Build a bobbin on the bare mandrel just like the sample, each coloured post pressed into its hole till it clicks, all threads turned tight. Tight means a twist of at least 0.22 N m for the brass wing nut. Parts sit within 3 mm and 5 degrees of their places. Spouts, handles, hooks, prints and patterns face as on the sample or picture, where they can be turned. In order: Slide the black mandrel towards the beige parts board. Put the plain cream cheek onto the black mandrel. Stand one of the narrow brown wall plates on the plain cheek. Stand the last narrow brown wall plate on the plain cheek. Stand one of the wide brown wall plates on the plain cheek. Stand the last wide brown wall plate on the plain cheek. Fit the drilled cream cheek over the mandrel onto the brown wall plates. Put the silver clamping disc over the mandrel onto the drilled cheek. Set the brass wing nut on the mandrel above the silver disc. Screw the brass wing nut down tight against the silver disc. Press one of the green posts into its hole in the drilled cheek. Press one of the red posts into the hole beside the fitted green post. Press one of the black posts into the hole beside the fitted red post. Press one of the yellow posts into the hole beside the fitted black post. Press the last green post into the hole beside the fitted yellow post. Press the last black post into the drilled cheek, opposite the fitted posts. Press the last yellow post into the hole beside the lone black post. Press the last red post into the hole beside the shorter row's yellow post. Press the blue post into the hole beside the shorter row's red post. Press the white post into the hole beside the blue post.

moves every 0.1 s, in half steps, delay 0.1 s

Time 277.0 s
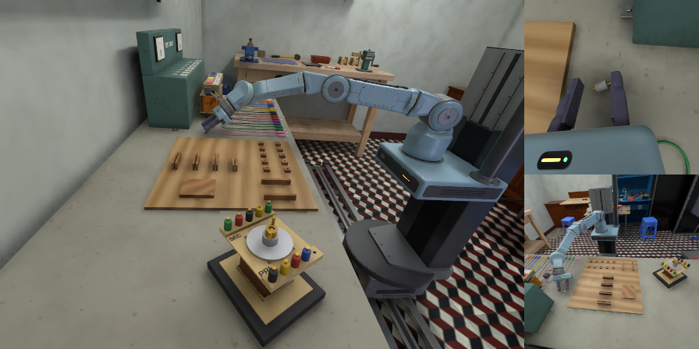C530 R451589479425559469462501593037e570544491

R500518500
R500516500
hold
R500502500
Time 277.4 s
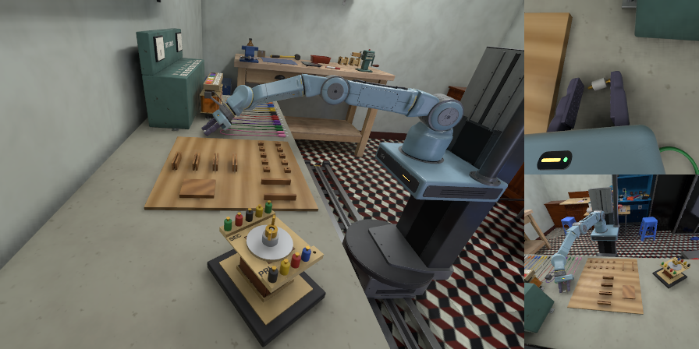C530 R451592479425559469462501592037e570546491

hold
R500500500500500500463
hold
R500500500
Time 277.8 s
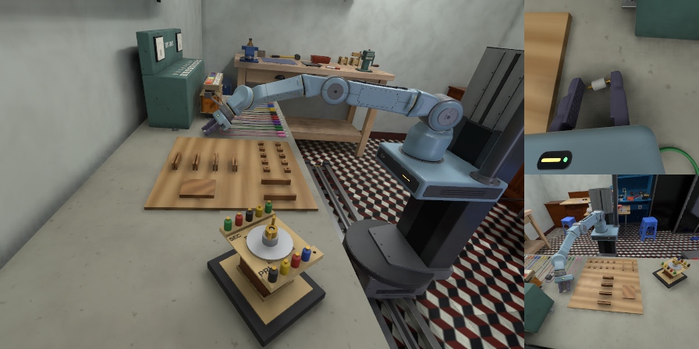C530 R451592479425559469462501592032e570546491

hold
hold
hold
hold
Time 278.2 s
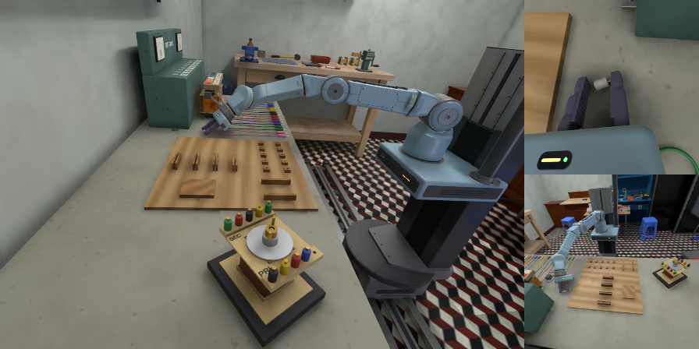C530 R451592479425559469462501592028e570546491

hold
R500484500
R501468497498502501500
R509472490494506507500
R518486480491512510500
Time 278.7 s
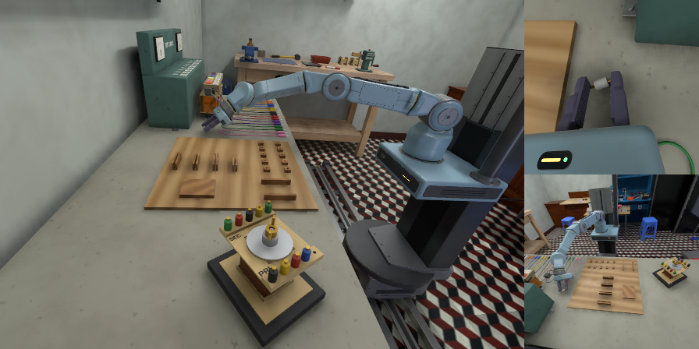C530 R452588478424557469463501593028e570543491

R523492475489514510500
R526494471490518508500
R528498472490520508500
R529496470490522508500
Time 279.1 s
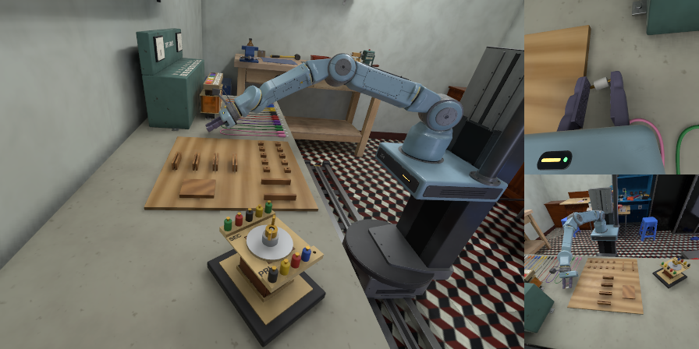C530 R457586473417550475475506597028e573530497

R527494471492522507500
R530492465492524507500e504496516
R540492458491536503500e503466469
R551494449491548499500e504444424
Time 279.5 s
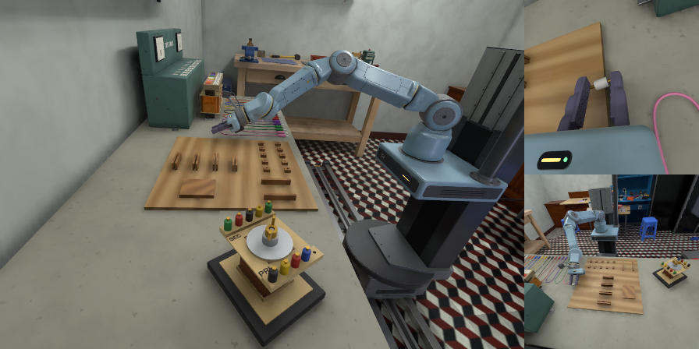C530 R464585466411544488493513599028e575529506

R553494448494552496500e506440395
R552494455501550491500e505462404
R549494458503548486500e502486425
R547498461505544483500e501496427
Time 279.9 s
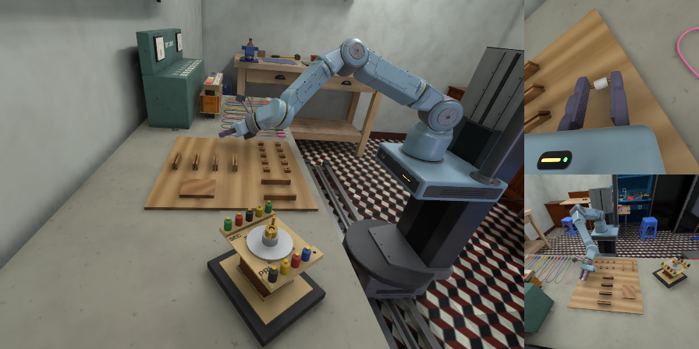C530 R476584454414548519529515594028e576518488

R549498458509542479500e503500416
R547498461511540477500e506506412
R534506472508530482500
R517516483505516490500
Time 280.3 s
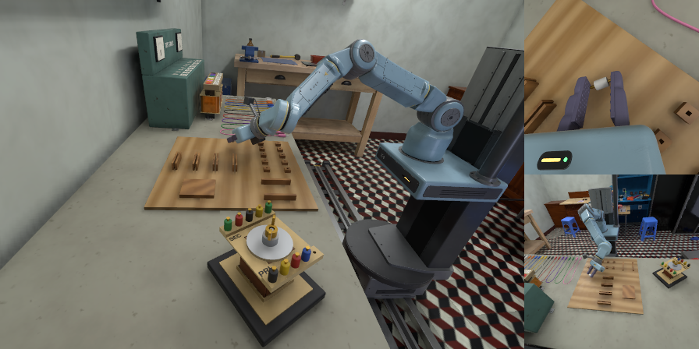C530 R486584446432558545557503582028e577518472

R505514496
R501504497
hold
hold
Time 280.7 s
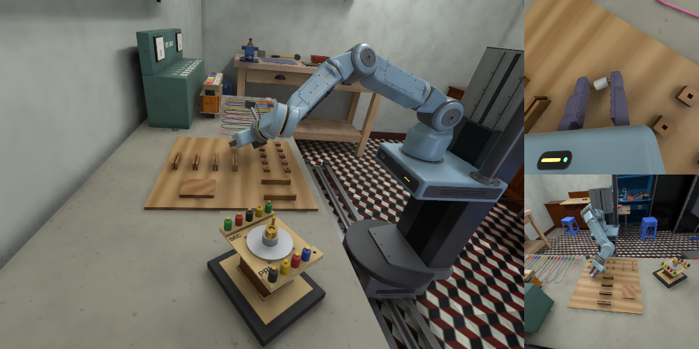C530 R487586445436559549561500579028e576520467

R498508501
R500516500
R500520500
R500516500
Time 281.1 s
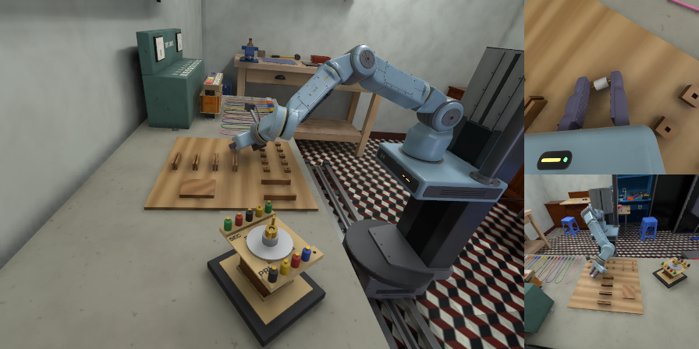C530 R487588445436559549561500579028e576521466

hold
hold
hold
R500500500500500500510
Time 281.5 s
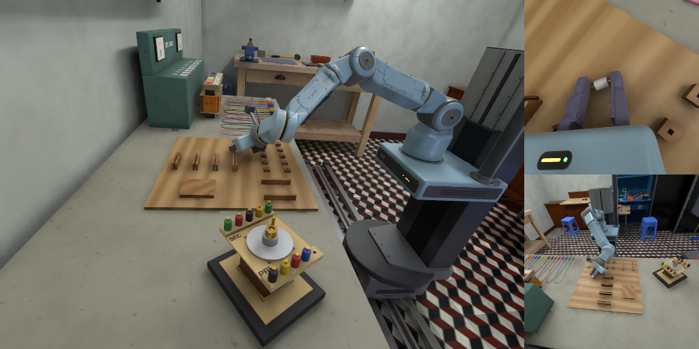C530 R487590445436559549561500579028e576522466

R500500500500500500506
hold
hold
hold
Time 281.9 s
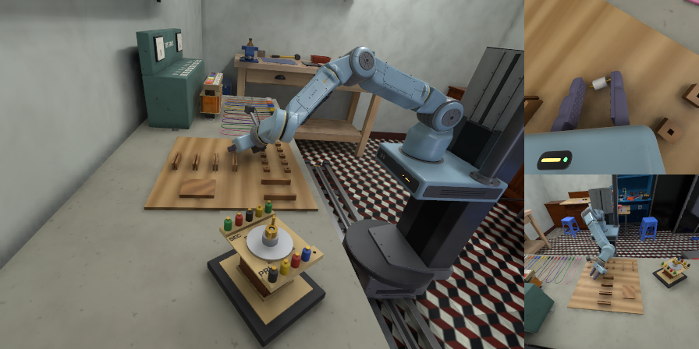C530 R487590445436559549561500579034e576522466

hold
R501480502500498500500
R501462502504490499500
R498456501515470494500
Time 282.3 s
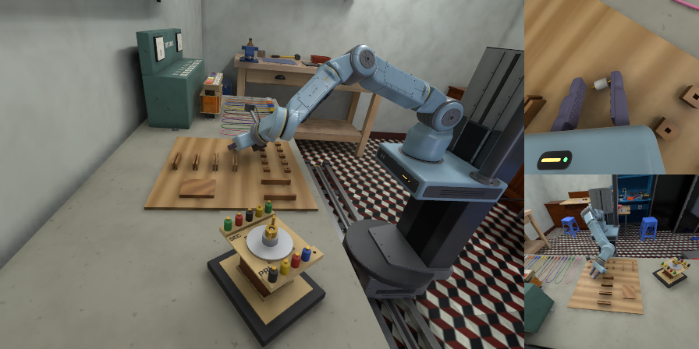C530 R487587445435559548560500580034e576521467

R495460498527448492500
R497468497538436492500e511460552
R496474495544430492500
R493482494547430495500
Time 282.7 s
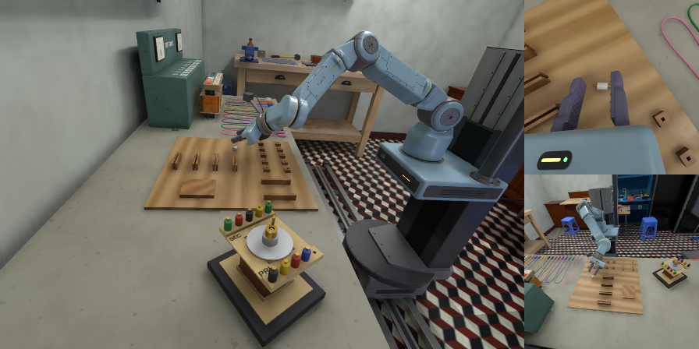C530 R487579444422553532523477594034e579512474

R495484493548430497484
R496488495551434498500
R497490497554434501500
R498492494555436503500
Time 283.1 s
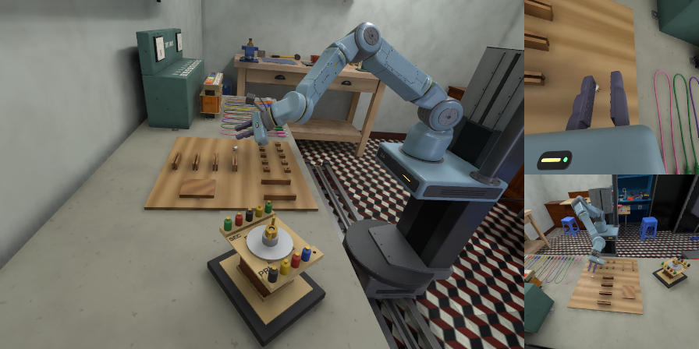C530 R486575443412547507476442578018e581506483

R499494496557436504500
R498496494558436506500
R500498494557438509500
R500498496557438511500
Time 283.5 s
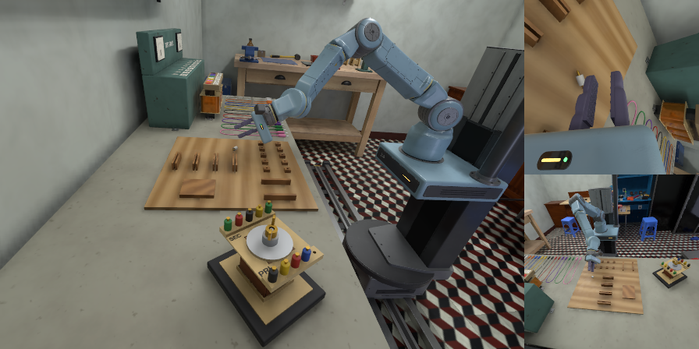C530 R485574442412545484452417527018e583503488

R500500496557438511500
R500500496557438511500
R500502496558438513500
R502504499556438513500
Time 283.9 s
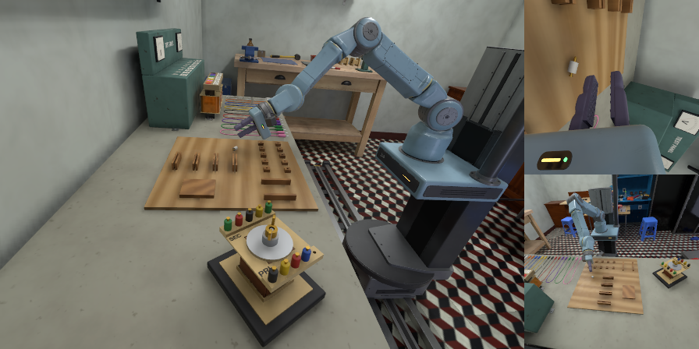C530 R486574441421550465461414467018e584502492

R503506497554438512500
R503506497554438512500
R503506497554436514500
R504508500554434514500
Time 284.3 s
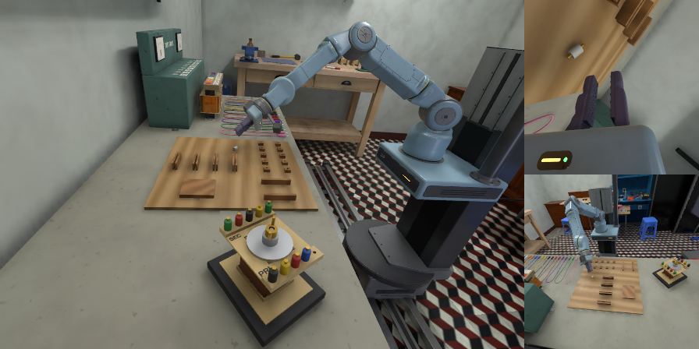C530 R486575440435560453496436423018e583506498

R504510500551434511500
R504510500550432509500
R504512500548430510500
R504512500545428507500
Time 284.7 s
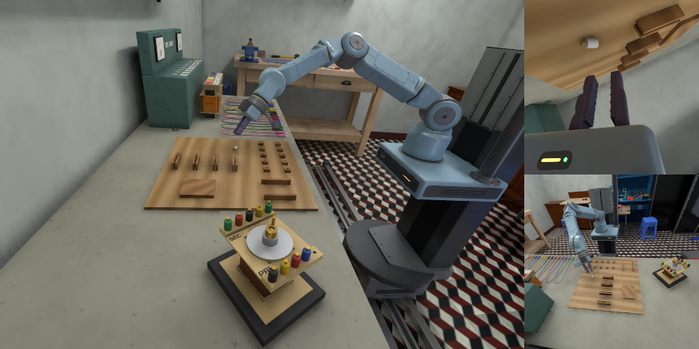C530 R487577440454574451543471415018e580514502

R504514500544428505500
R506516500539434502500
R507516502532444501500
R503522501521464499500
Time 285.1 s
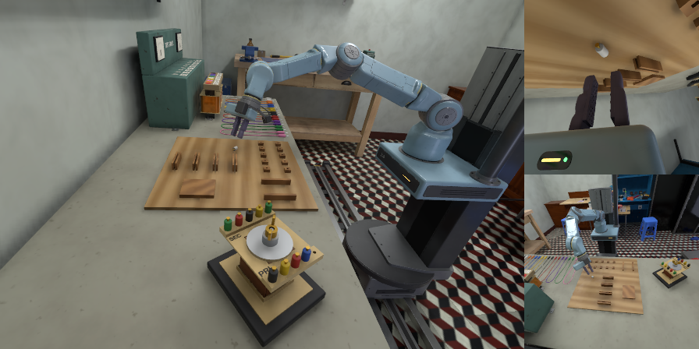C530 R488580441475588459582496443018e575522495

R502524499508482499500
R503518501
hold
hold
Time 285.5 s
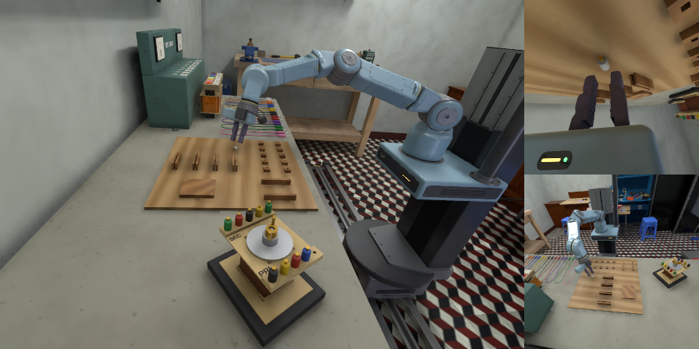C530 R489585441481590461589499454018e573526491

hold
R497514499501500502500
R495528498
R497532497
R499524498
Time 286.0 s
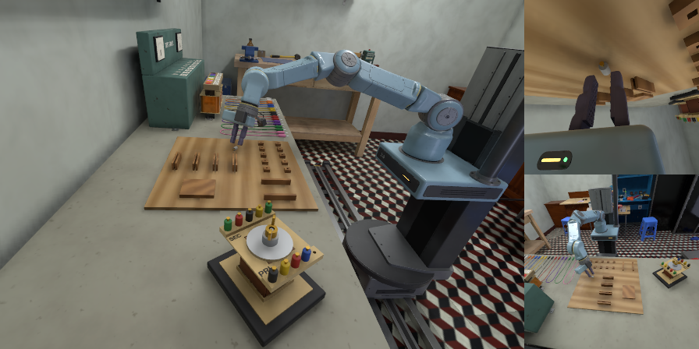C530 R488587441480590462589500454018e573528491

R500512500
R500504500
hold
R500500500500498500482
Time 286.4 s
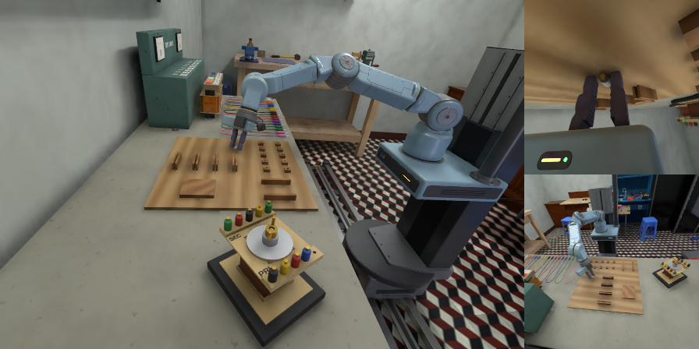C530 R488591441480590462589500454018e572530491

hold
hold
hold
hold
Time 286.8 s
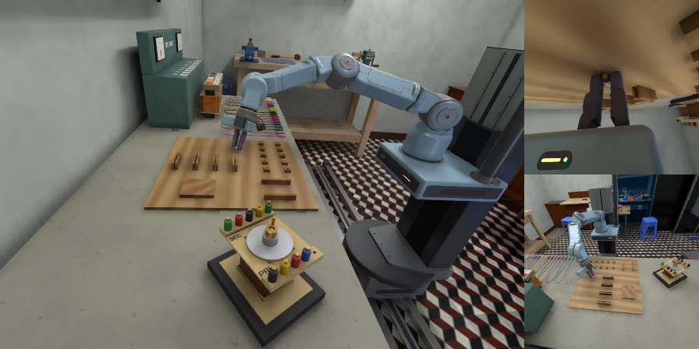C530 R488591441480590462589500454011e572530491

hold
hold
hold
R501484497501500502500
R503468490501496504500
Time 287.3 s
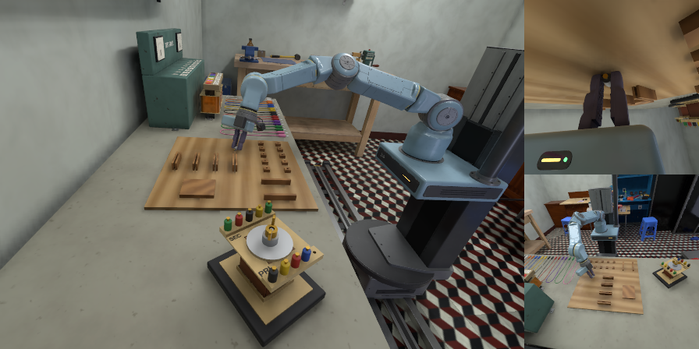C530 R488590441480590462589500454010e572530491

R510466469503484514500
R517478442506470521500
R523478417507458531500
R528478398511450541500
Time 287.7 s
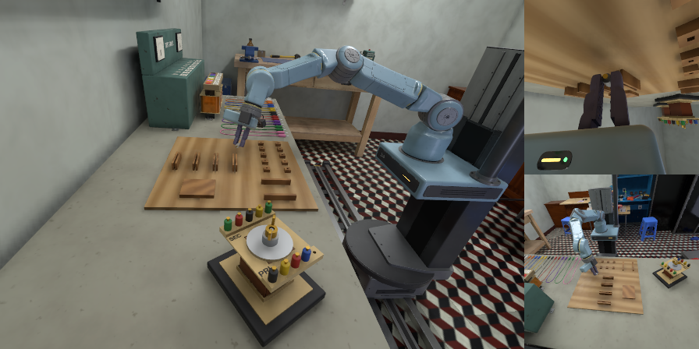C530 R491584431475589461594513470010e574524489

R532474390513446546500
R535474387516446548500
R532474386517446547500e512476451
R533474388519448546500e511480445
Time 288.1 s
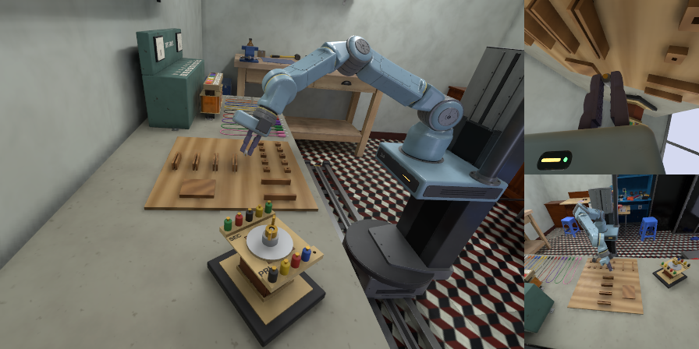C530 R498578407462582458588547512010e576516482

R531476388522450547500e516478434
R533474388524452549500e521478424
R533476388527452550500
R533474388527454550500
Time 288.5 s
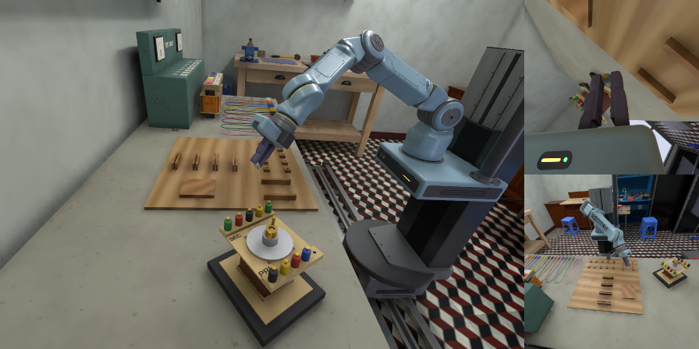C530 R505573382450574454553568551010e580512467

R532472390529456549500
R532472386532456552500
R534472385532460552500
R533472388534462551500
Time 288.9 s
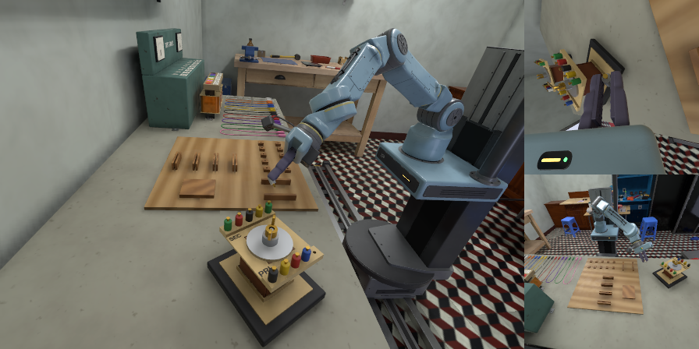C530 R512567356439563452504563577010e587509447

R531472388537464553500
R534474389538466552500
R534474391538468550500
R532476396537472548500
